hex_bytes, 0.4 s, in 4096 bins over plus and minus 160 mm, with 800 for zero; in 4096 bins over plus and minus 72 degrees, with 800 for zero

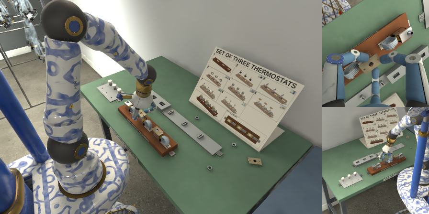R -106 638 715, -19 94 27, 41 -18 90, 28, tips 0 -24 133, 16 9 131, -20 12 133. Base. Camera 1559, -1 65 76, 100 2 0

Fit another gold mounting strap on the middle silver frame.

7F68018187F97FD7F3E85800800800800800800800800800800800800
